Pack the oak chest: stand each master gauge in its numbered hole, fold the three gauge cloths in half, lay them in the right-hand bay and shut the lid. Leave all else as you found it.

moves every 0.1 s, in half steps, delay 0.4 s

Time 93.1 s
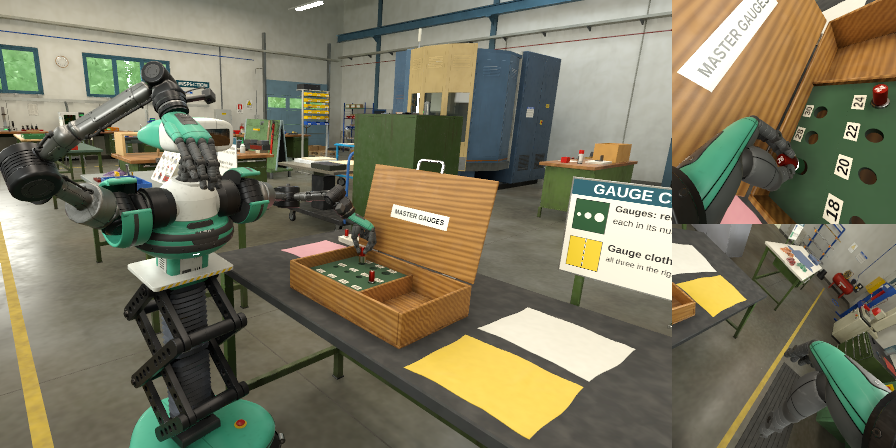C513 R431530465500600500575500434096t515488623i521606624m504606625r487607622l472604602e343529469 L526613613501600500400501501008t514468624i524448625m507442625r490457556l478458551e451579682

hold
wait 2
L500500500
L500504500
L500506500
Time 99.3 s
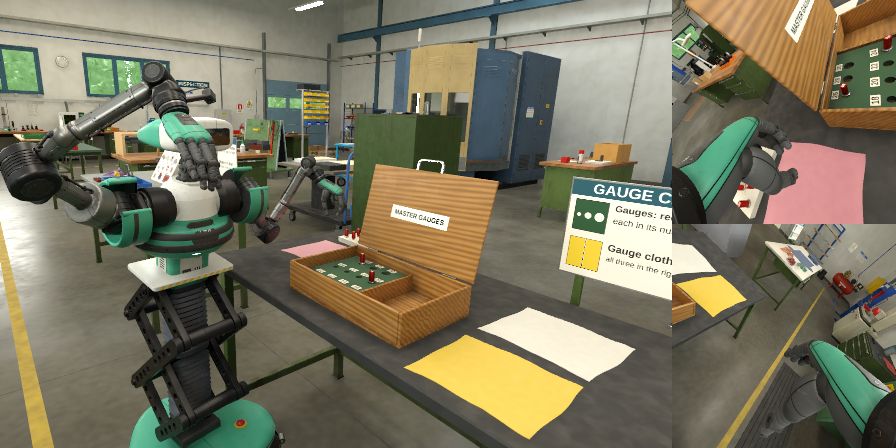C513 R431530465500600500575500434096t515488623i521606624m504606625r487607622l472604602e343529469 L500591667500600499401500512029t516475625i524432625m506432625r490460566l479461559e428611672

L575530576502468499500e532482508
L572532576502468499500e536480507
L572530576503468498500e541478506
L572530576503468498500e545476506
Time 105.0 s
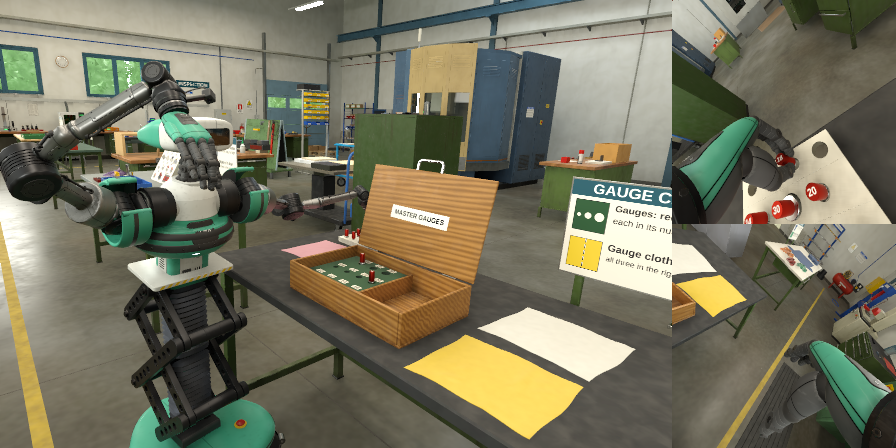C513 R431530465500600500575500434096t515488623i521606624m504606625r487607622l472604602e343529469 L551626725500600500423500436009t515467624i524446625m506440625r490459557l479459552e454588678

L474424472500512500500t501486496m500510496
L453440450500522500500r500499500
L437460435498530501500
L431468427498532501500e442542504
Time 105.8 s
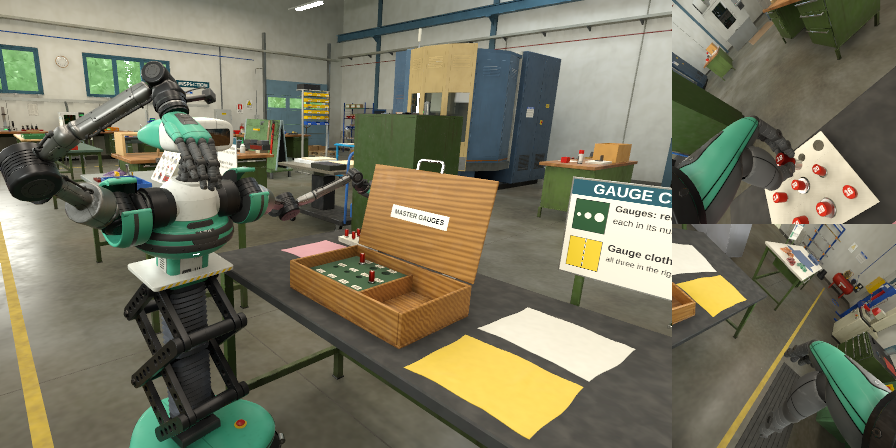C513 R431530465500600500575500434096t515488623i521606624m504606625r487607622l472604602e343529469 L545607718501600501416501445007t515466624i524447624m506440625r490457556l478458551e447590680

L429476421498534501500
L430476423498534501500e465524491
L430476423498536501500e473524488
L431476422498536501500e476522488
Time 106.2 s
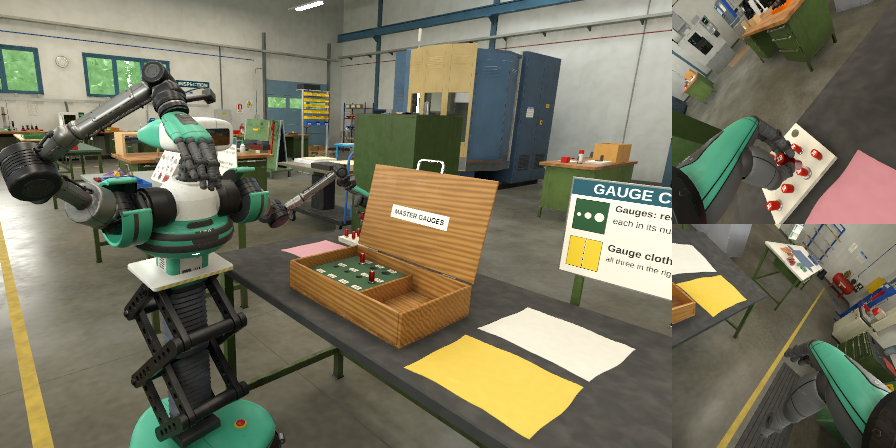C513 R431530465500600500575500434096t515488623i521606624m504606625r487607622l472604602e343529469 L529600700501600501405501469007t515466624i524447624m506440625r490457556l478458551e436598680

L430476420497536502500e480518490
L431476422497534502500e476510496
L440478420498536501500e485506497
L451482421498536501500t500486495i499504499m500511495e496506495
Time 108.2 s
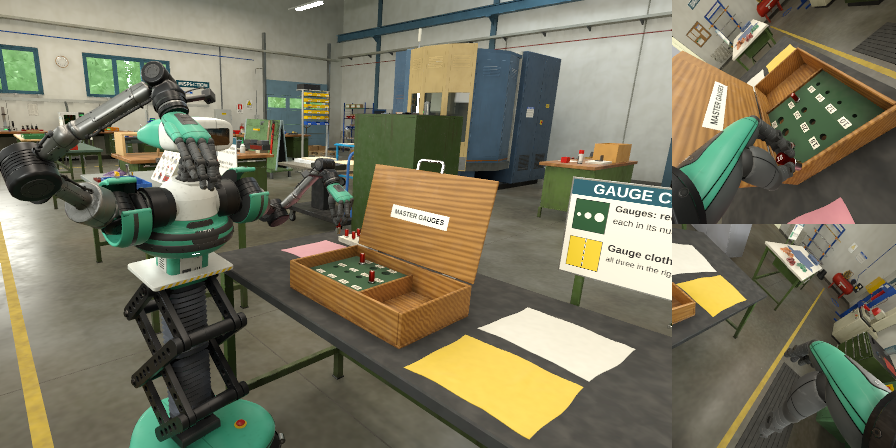C513 R431530465500600500575500434096t515488623i521606624m504606625r487607622l472604602e343529469 L503590625500600500437500578007t515466624i524447625m507440625r490457556l478458551e439595681

L493560472499510498500e486508501
L496558488i499503499m499512494e477514500
L499548498
L500532500
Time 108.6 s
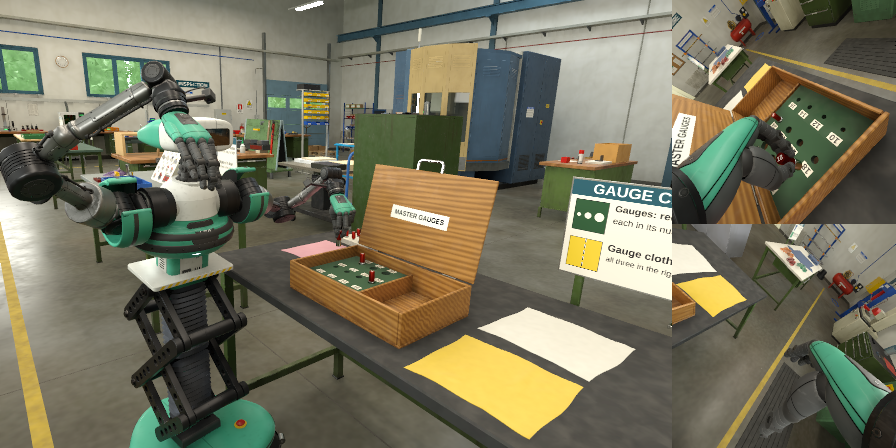C513 R431530465500600500575500434096t515488623i521606624m504606625r487607622l472604602e343529469 L503598607499600500459499591007t515466624i524447625m507440625r490457556l478458551e445592680

L500518500500500500500t500489496i499502499m499511495
L500506500t499491497i499501499m500509495
hold
Li499501500m500509496
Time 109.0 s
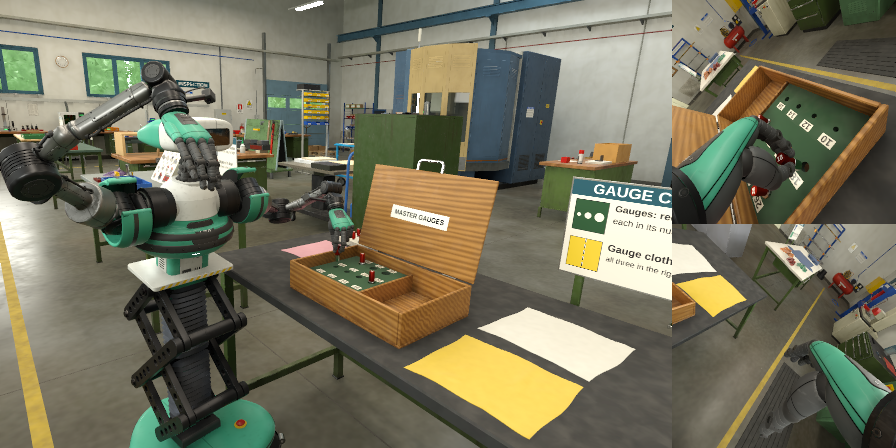C513 R431530465500600500575500434096t515488623i521606624m504606625r487607622l472604602e343529469 L503610603500600500463500593007t515466624i524447625m506440625r490457556l478458551e441594681

hold
hold
hold
hold
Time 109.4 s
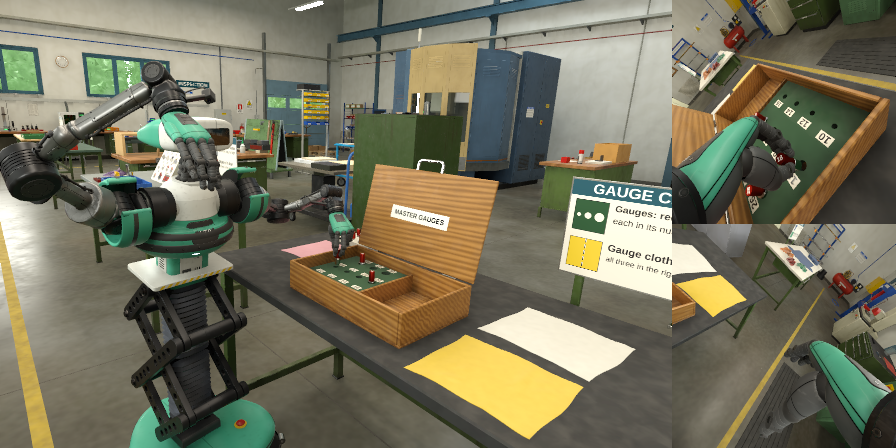C513 R431530465500600500575500434096t515488623i521606624m504606625r487607622l472604602e343529469 L503612603500600500463500593008t515466624i524447625m506440625r490457556l478458551e440594681

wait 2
L497502500497500502500
L494506499494500505500
L494508502
L496508501
L497504500
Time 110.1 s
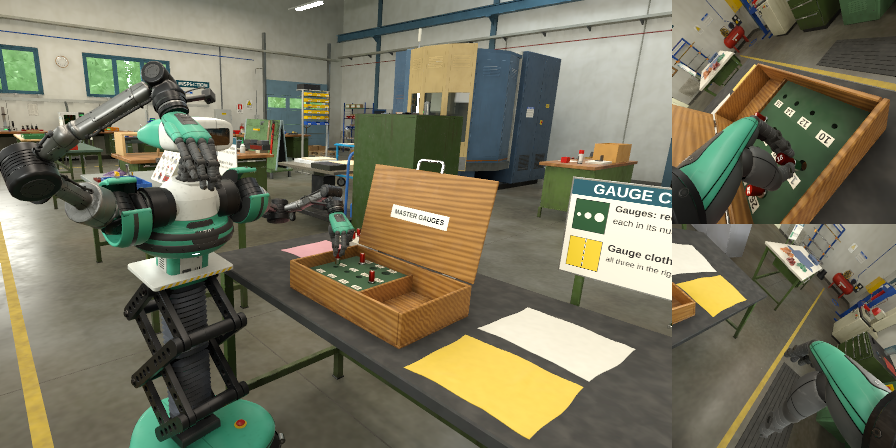C513 R431530465500600500575500434096t515488623i521606624m504606625r487607622l472604602e343529469 L503612603500600500463500593008t515466624i523446625m506440625r490457556l478458551e440594681

hold
hold
hold
L501500502t499489497i500502499m500510495
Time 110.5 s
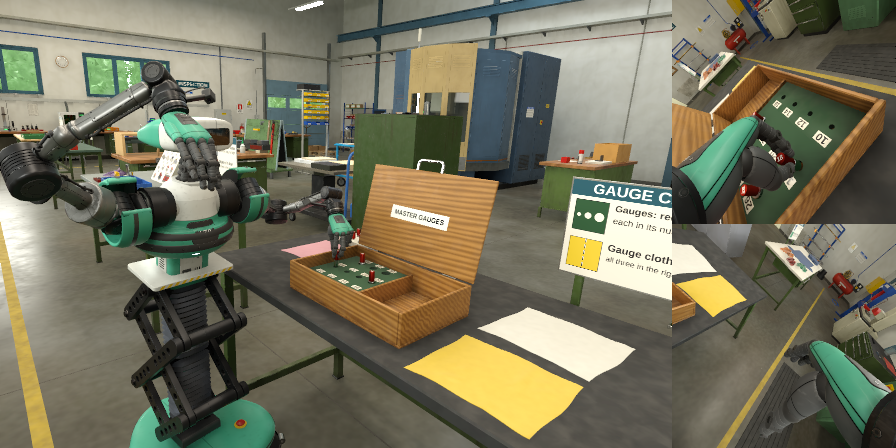C513 R431530465500600500575500434096t515488623i521606624m504606625r487607622l472604602e343529469 L502614603498600497463502593008t515466624i523446625m506440625r490457556l478458551e439595681

L501504502t500487496i500503499m500511495
L500506500t500486495m500512494
L500508500
L500506500i499502499
L498504501
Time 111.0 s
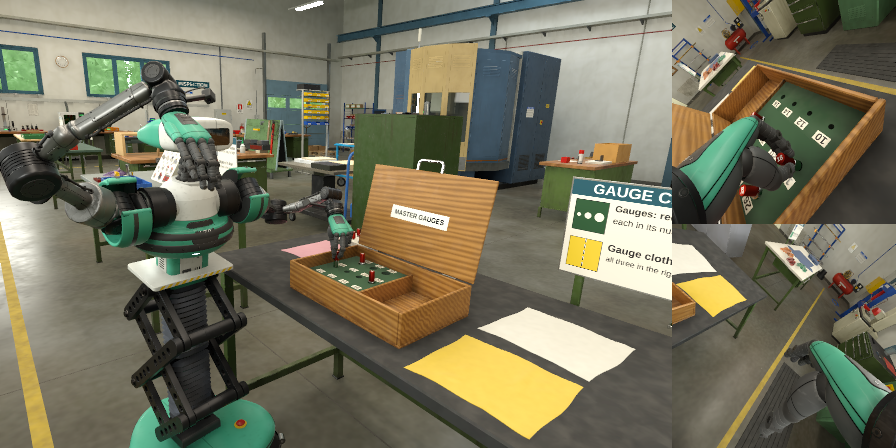C513 R431530465500600500575500434096t515488623i521606624m504606625r487607622l472604602e343529469 L502614603498600497463502593008t515466624i524447625m506440625r490457556l478458551e438595681

hold
hold
hold
L500506500
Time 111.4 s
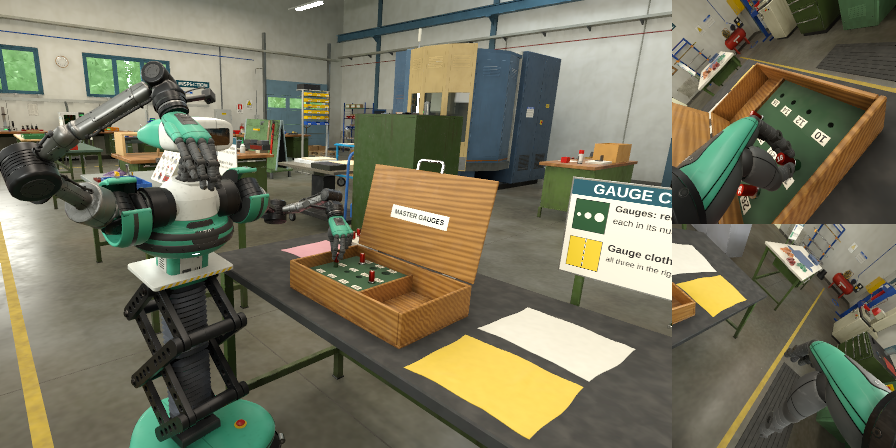C513 R431530465500600500575500434096t515488623i521606624m504606625r487607622l472604602e343529469 L502616603498600497463502593008t515466624i524447625m507440625r490457556l478458551e438595681

L500512500
L500514500
L500512500e496506498
Le496508498
L500502500
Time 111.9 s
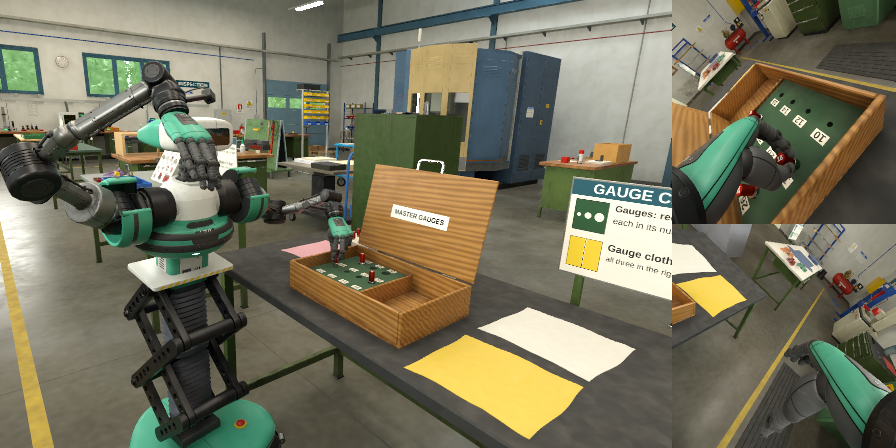C513 R431530465500600500575500434096t515488623i521606624m504606625r487607622l472604602e343529469 L502616603498600497463502593008t515466624i524447625m507440625r490457556l478458551e437595681

hold
hold
Lt500493498i500501499m499506497
Lt500499500i500500501m500501500
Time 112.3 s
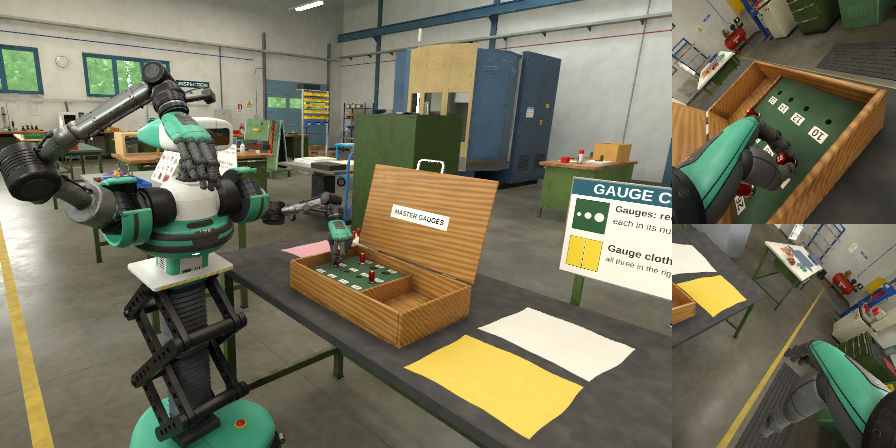C513 R431530465500600500575500434096t515488623i521606624m504606625r487607622l472604602e343529469 L502619603498600497463502593008t515466624i524447625m507440625r490457556l478458551e437596681

Lt500501500i500499500m500499500
Lt500502500i500498500m500499500
Lt500502500i500497500m500498500
Lt500502500i500497500m500497500
Lt500506500i500489500m500494500r500502504l500501503
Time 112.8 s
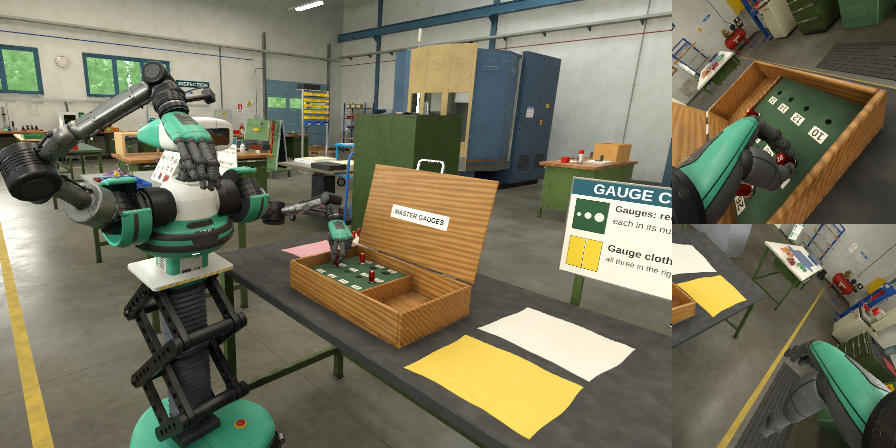C513 R431530465500600500575500434096t515488623i521606624m504606625r487607622l472604602e343529469 L502619603498600497463502593009t515467624i524447625m507439625r490457556l478458551e437596681

Lt500505500m500496500r500501503
Lt500502500i500492500r500502507l501502506
Ll500501503
Lr500500504l500500503
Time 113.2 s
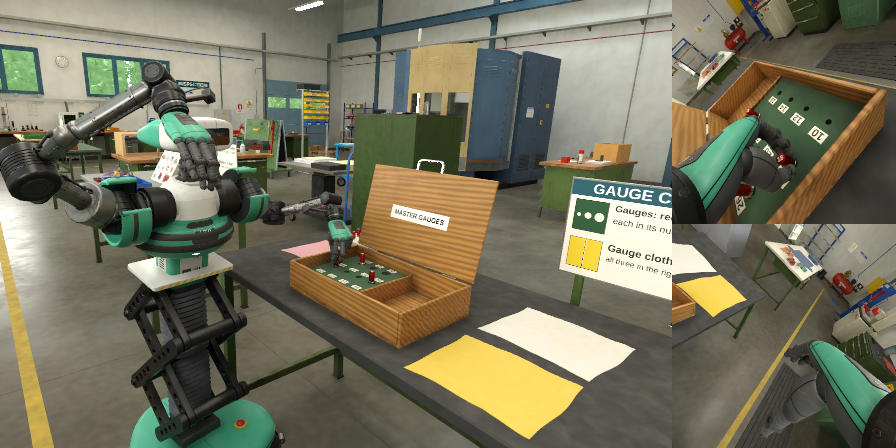C513 R431530465500600500575500434096t515488623i521606624m504606625r487607622l472604602e343529469 L502619603498600497463502593013t515469624i524444625m507437625r490457556l478458551e437596681

Lr500500502l500500502
Lt500501500r500500502
hold
Lr500500501l501500501
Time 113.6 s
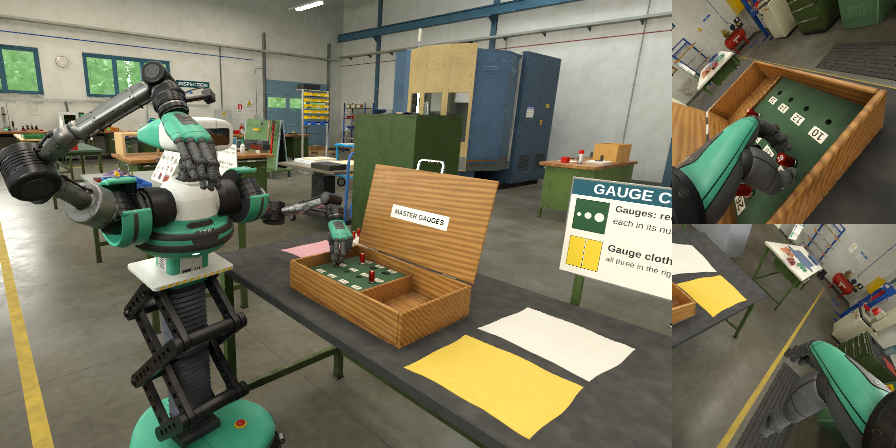C513 R431530465500600500575500434096t515488623i521606624m504606625r487607622l472604602e343529469 L502619603498600497463502593025t515473624i524434625m507433625r490460563l478460556e437596681

L500494500
L500486500
L500470500l500501501
L500450503
L502434516500494500500e516498498
L508426537502486499500e510502497
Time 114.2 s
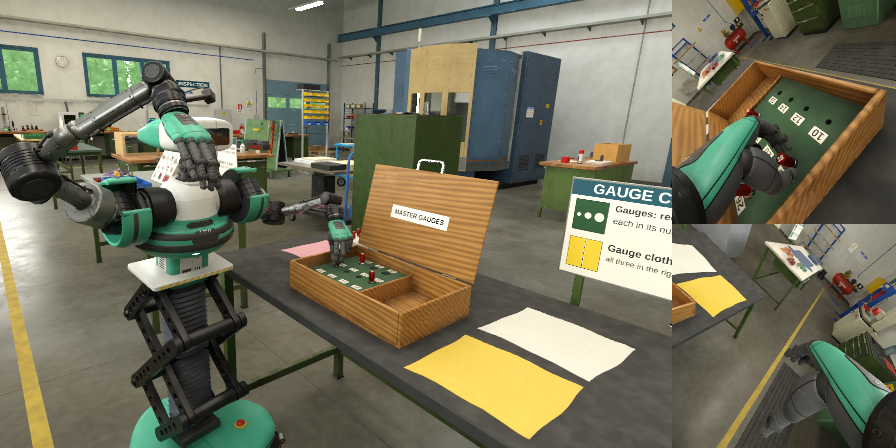C513 R431530465500600500575500434096t515488623i521606624m504606625r487607622l472604602e343529469 L502619603498600497463502593026t515474624i524433625m507433625r490459566l479460559e437596681

L511426557502478499500e502500499
L511428570503474498500e497496502
L506436576504472499500e492498503
L497450578503468500500e483506501
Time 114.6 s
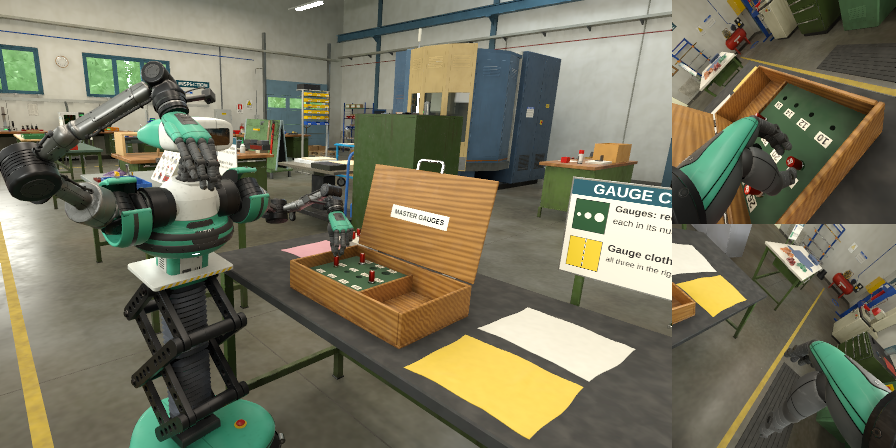C513 R431530465500600500575500434096t515488623i521606624m504606625r487607622l472604602e343529469 L502610605498600497462502592026t515474624i524433625m507433625r490459566l478461560e439595681

L489462577503466500500e473510501
L483474576503464500500e464512500
L481482573503466500500e462514499
L477488571501466502500e456516499
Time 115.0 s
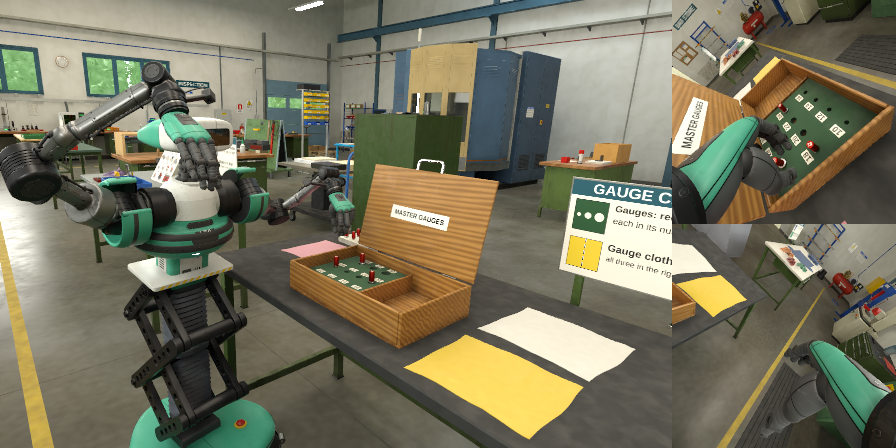C513 R431530465500600500575500434096t515488623i521606624m504606625r487607622l472604602e343529469 L504595618500600499447501585026t515474624i524433625m507433625r490459566l478461560e439595681

L476494570501466502500e455518497
L478496570500464500500e459514494
L482498572500466500500
L488500573501466502500e475516491
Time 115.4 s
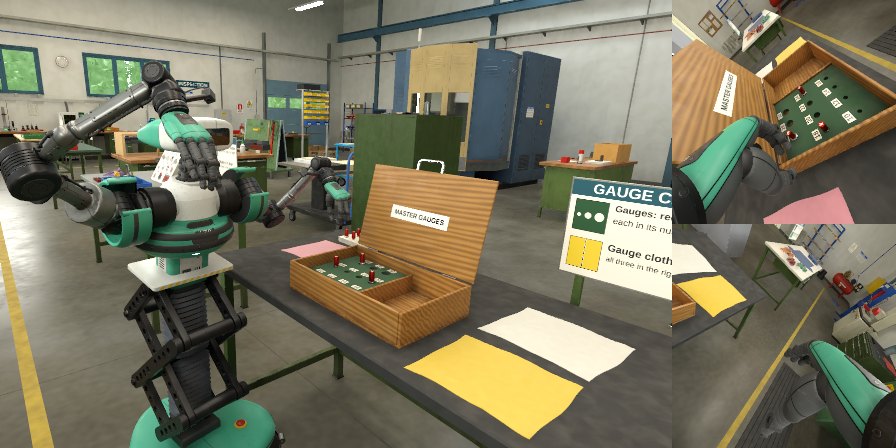C513 R431530465500600500575500434096t515488623i521606624m504606625r487607622l472604602e343529469 L501589633500600500428501569026t515474624i524433625m507433625r490459566l478461560e432598681

L495504572501466502500e502534480
L504508573501466502500e528546471
L515514577500466500500e532542470
L526516579501464502500e524524482
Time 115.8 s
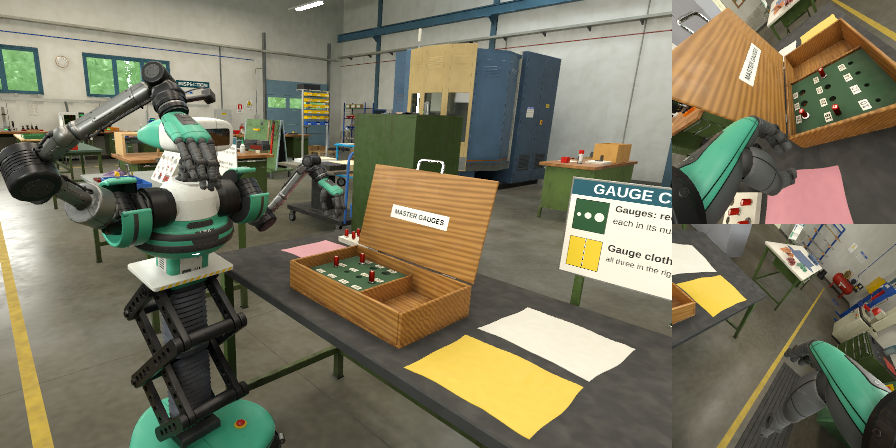C513 R431530465500600500575500434096t515488623i521606624m504606625r487607622l472604602e343529469 L497588647500600499413501549026t515474624i524433625m507433625r490459566l478461560e423601680

L535522581503466500500e509506495
L547524583503466500500e490484513
L555528584502466499500
L558528584502466499500
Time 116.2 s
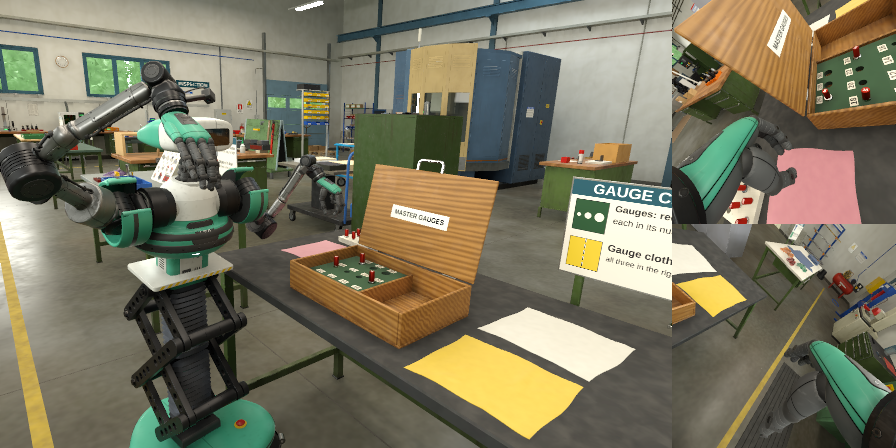C513 R431530465500600500575500434096t515488623i521606624m504606625r487607622l472604602e343529469 L497590663500600499404500527026t515474624i524433625m507433625r490459566l478461560e426609675

L559530583502468499500
L559528583502468499500e522484508
L558530581502466499500e528486506
L558530581502466499500e531484507
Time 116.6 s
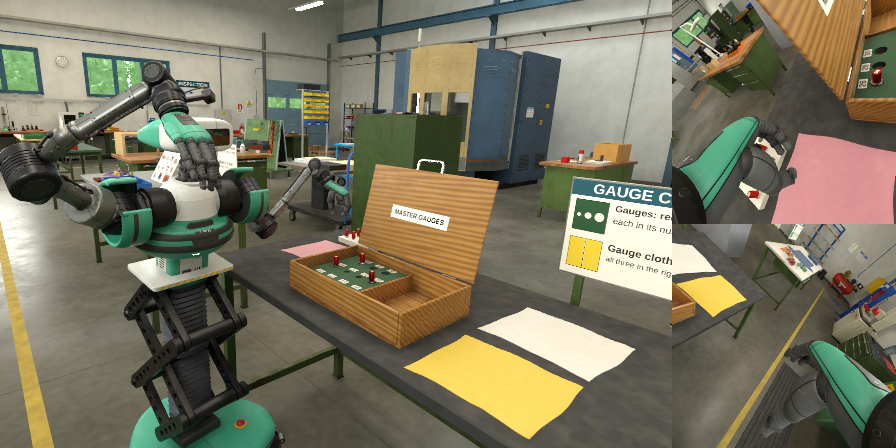C513 R431530465500600500575500434096t515488623i521606624m504606625r487607622l472604602e343529469 L504594677499600499400499506026t515474624i524433625m507433625r490459566l478461560e426607676

L559530583503468500500e535478509
L559528583504468499500e539476508
L559528583503466498500e541474506
L559528583503466498500e548472503
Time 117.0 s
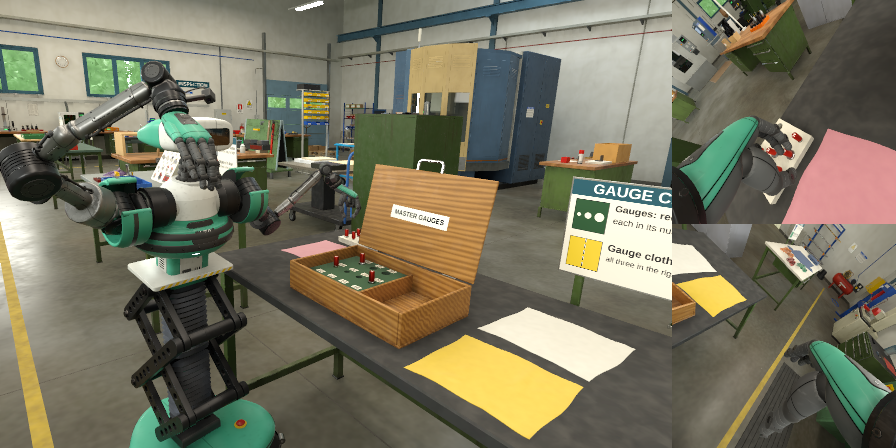C513 R431530465500600500575500434096t515488623i521606624m504606625r487607622l472604602e343529469 L517600697500600499402499480026t515474624i524433625m507433625r490459566l478461560e430604678

L560530580502466499500e555466503
L560530580503468500500e560460499
L555532577503470500500e559458497
L548534564503474498500e553464494
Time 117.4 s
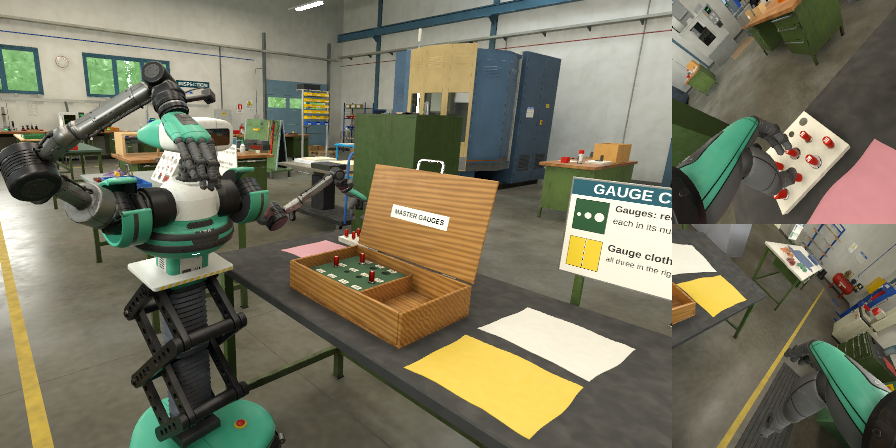C513 R431530465500600500575500434096t515488623i521606624m504606625r487607622l472604602e343529469 L528606714500600499409499458026t515474624i524433625m507433625r490459566l478461560e437599679

L532538544503482498500
L519530521
L506520505
hold
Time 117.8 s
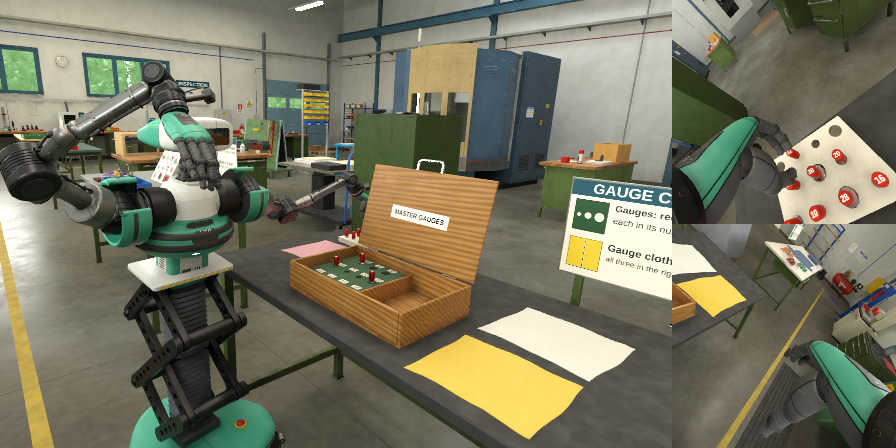C513 R431530465500600500575500434096t515488623i521606624m504606625r487607622l472604602e343529469 L538612728499600499420498441026t515474624i524433625m507433625r490459566l478461560e449591679

hold
hold
hold
hold
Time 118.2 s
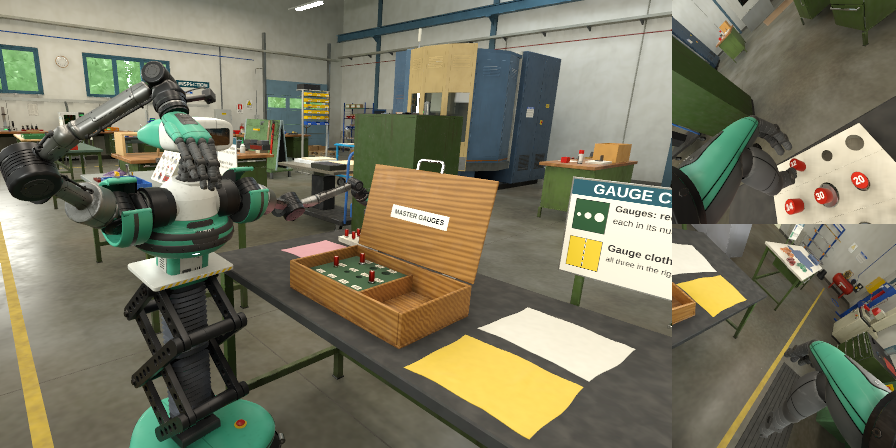C513 R431530465500600500575500434096t515488623i521606624m504606625r487607622l472604602e343529469 L544619736500600500426500433026t515474624i524433625m507433625r490459566l478461560e454588678

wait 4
L498508501
L497518500
L497530500
L499534498
L500530500
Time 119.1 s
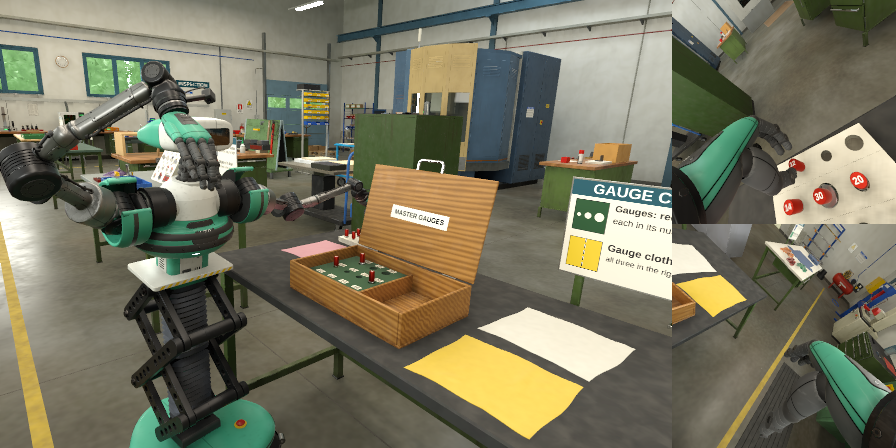C513 R431530465500600500575500434096t515488623i521606624m504606625r487607622l472604602e343529469 L544619736500600500426500433026t515474624i524433625m507433625r490459566l478461560e454589678

L500520500500498500500
L500510500
hold
hold
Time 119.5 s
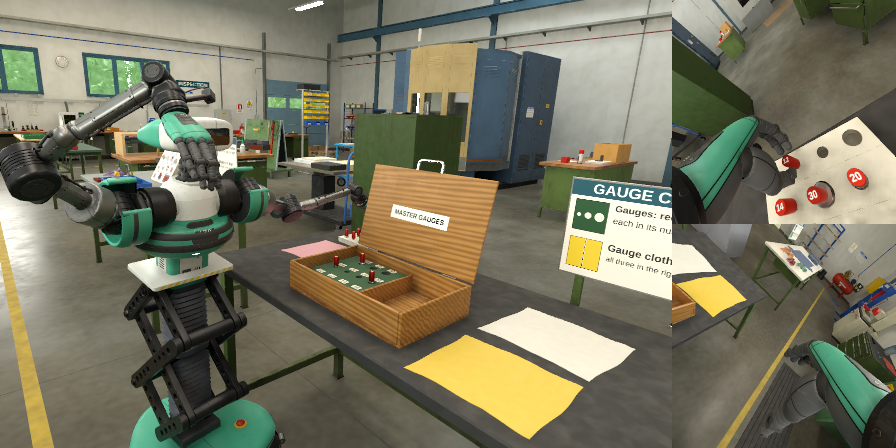C513 R431530465500600500575500434096t515488623i521606624m504606625r487607622l472604602e343529469 L543625736500600500426500433026t515474624i524433625m507433625r490459566l478461560e453591678

hold
Lt500496500i500504500m500505500
hold
Li500504500m500505500
Lt500497500i500504500m500505500
Li500504500m500505500
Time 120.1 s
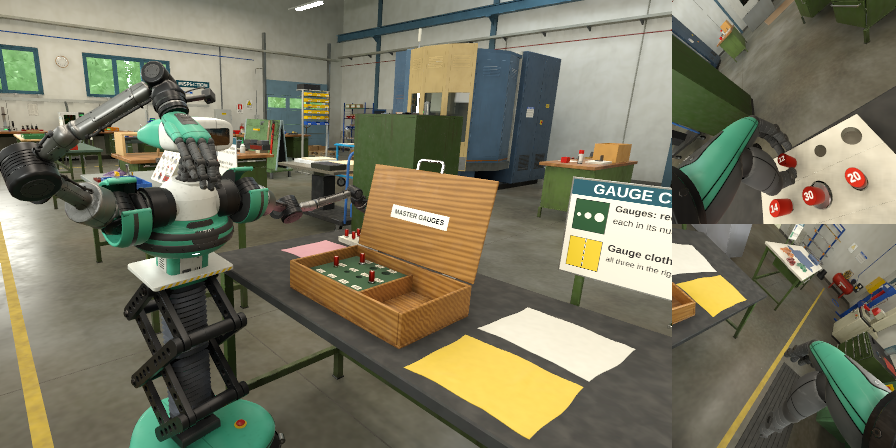C513 R431530465500600500575500434096t515488623i521606624m504606625r487607622l472604602e343529469 L543627736500600500427500432026t515474624i524433625m507433625r490459566l478461560e452591678

Lt500497500i500504500m500505500
Lt500502500i500504500m499500500
Li500504500
Li500505500
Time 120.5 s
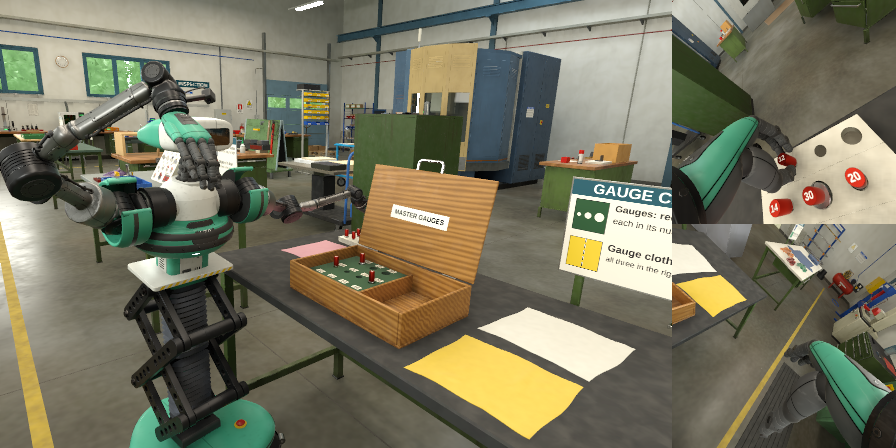C513 R431530465500600500575500434096t515488623i521606624m504606625r487607622l472604602e343529469 L543627736500600500427500432016t515470624i524438625m507439625r490459566l478461560e452591678

Li499505500
Li499505500
Lt501494499i499501499m500503499l500500499
Lt501489498i499502498m500505498r500500498l501499498
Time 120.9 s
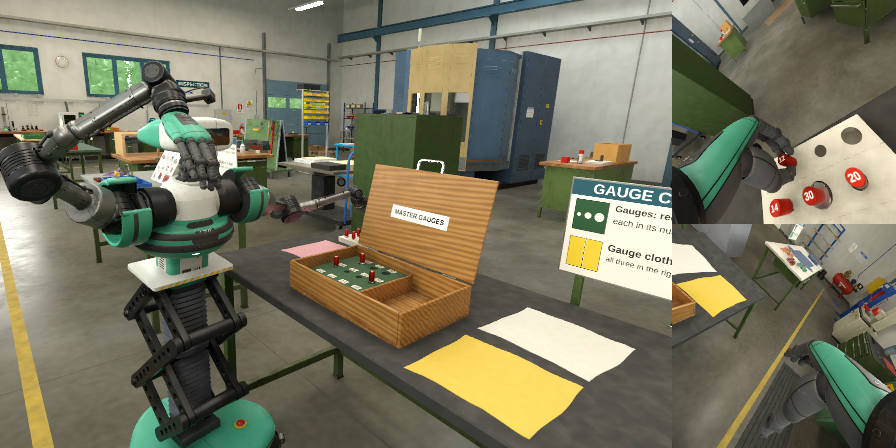C513 R431530465500600500575500434096t515488623i521606624m504606625r487607622l472604602e343529469 L543627736500600500427500432014t515471624i524443625m506441626r490459566l478461560e452591678

Lt501491498r500500497l501499497
Lt500492498i499503499m500505498r500500497
Lt500491498i499504499m500506498r500500497l501500498
Lt500490497m500507497r500500497l500500498
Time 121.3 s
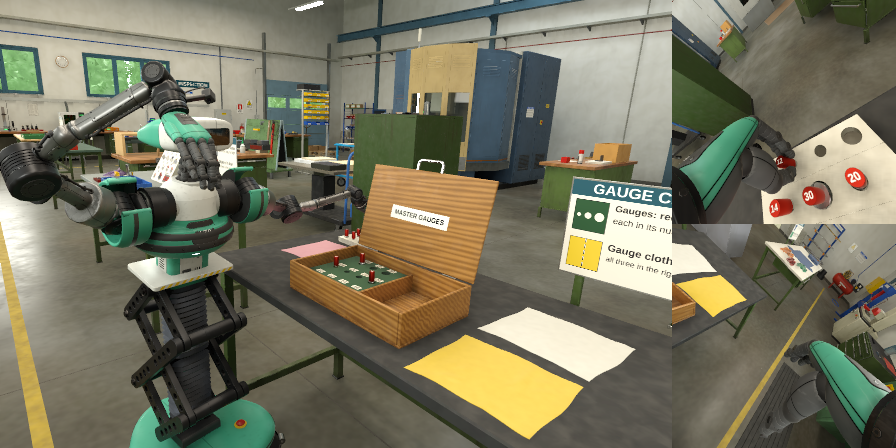C513 R431530465500600500575500434096t515488623i521606624m504606625r487607622l472604602e343529469 L543627736500600500427500432011t515471624i523448625m506441625r490459566l478461560e452591678

Li499505498m500508497r500500497l500500498
Lt500489497r500500497l500500498
L500498500l500499498
L500494500t500488497r500499497l500499498
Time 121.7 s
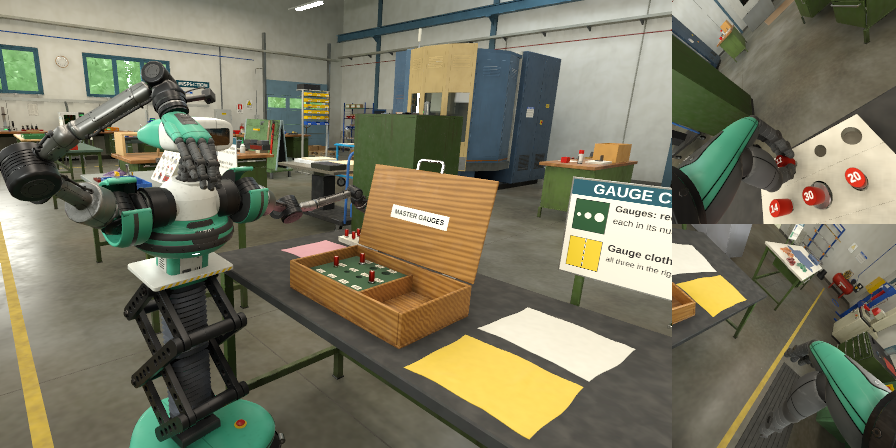C513 R431530465500600500575500434096t515488623i521606624m504606625r487607622l472604602e343529469 L543627736500600500427500432009t515468624i523448625m506441625r490459562l479460556e452591678

L500486500m499508496l500499498
L500478500t500487496m499509496l500499498
L499468498r499499499
L499458498
